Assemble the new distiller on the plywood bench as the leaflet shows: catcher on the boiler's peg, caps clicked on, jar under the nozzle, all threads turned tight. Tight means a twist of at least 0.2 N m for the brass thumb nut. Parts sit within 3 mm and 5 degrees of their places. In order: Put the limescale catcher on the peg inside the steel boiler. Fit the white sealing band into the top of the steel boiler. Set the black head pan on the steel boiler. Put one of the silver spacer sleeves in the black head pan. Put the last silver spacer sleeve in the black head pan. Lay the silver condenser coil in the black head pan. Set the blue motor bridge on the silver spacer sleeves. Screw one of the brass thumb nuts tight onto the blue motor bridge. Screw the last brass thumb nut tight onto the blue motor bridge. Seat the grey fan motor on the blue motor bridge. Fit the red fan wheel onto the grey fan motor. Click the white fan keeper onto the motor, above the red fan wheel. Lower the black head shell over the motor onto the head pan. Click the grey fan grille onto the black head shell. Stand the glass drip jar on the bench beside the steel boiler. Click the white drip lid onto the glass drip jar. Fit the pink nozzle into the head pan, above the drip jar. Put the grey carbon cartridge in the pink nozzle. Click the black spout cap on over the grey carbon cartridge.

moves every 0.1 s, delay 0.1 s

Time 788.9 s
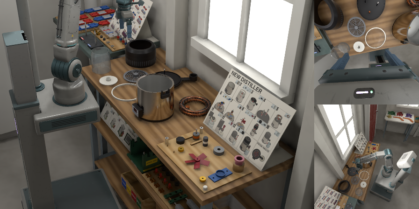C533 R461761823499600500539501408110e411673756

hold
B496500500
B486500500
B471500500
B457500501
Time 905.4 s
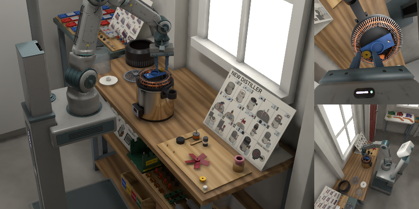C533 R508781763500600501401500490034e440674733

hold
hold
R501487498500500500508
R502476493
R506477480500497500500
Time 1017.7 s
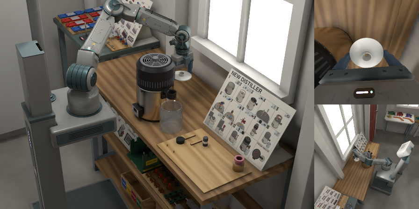C533 R538803781500600500576500564101e455717790

R540500443500496500500
R536500441500496500500
R530499439500497500500
R518500436500497500500e530501475
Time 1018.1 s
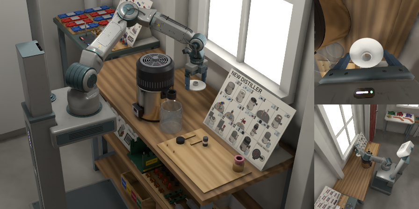C533 R553803757500600500573500569101e472718779

R504500434500497500500
R482500439500497500500
R464499445
R450499453e483459477
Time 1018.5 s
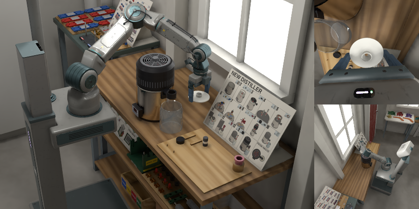C533 R551803735500600501570499571101e478716772

R445499461499499500500e476445463
R444500476e470448464
R448501491e469462476
R460501507
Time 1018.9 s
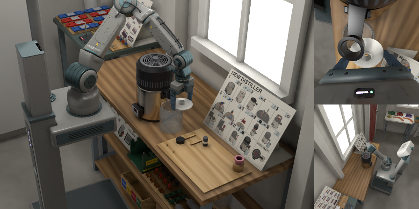C533 R527803720501600500569499572101e466694758

R474500514
R487500511
hold
hold
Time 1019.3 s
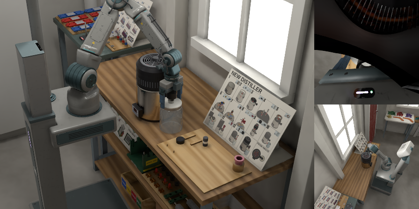C533 R520803724500600500569500572101e460690758

R500500500
hold
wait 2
R501501500501500500500
R502503501
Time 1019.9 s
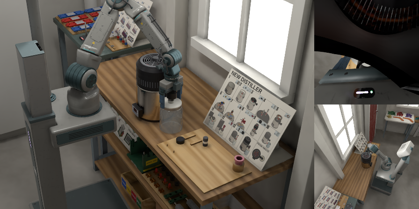C533 R520803724500600500570500572101e460690758

R502505501
R501506501
R500506500
R500506500
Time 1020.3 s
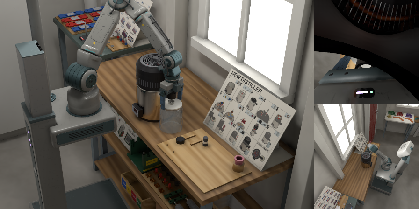C533 R521806724500600501570499572101e462691758

R500506500e503500495
R500506500
R499506500
R499508500500500500500
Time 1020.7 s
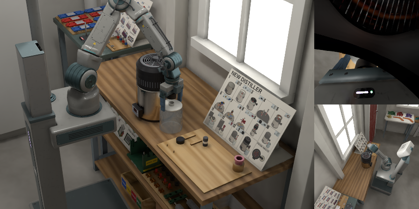C533 R521807724501600501570498572101e463691757

R499508500e505501497
hold
hold
R499504500
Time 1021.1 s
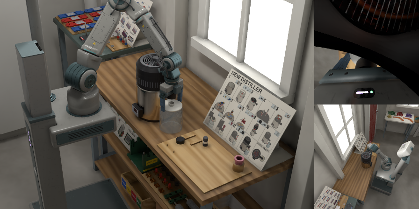C533 R521808724502600501570498572101e463691756

R499502500
R499499500
R499497500
R499496500
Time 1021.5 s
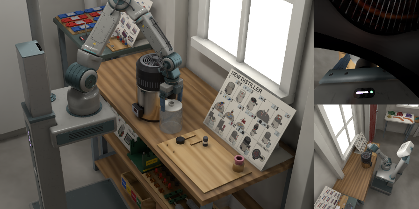C533 R521807724501600501570499572101e463691756

hold
hold
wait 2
R501499500
hold
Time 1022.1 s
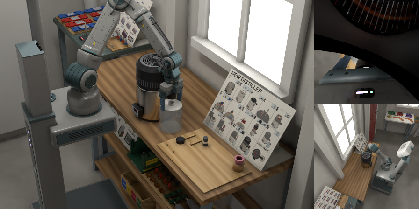C533 R521807724501600501569499572101e462690756

R501501500
R501502500
R500502499
hold
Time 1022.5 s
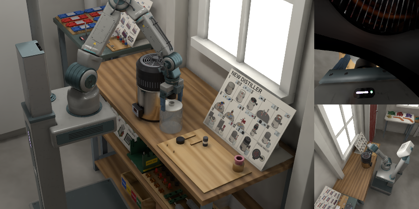C533 R521807724501600501570499572101e463691756

R500501500
hold
R501501500500500500510
hold
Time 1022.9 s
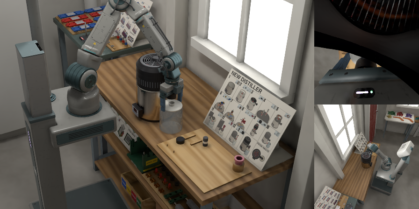C533 R521807724501600501569499572101e463691756

hold
hold
hold
hold
R500488499500501501500
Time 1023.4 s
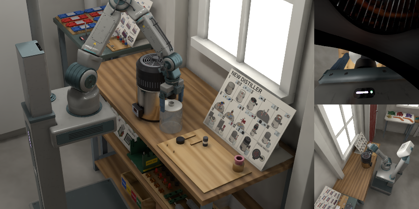C533 R521808724501600501569498572110e463691756

R503476496500503501500
R510474488501509501500
R519483478501516501500
R528494469502523502500
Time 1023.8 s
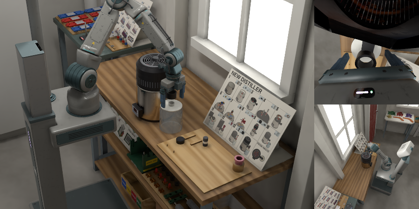C533 R524800721500600502575499566110e463690755

R532502463503527502500e543531501
R527505467503524501500e543542513
R521504477502517501500e536547522
R515502484501513500500e532552526
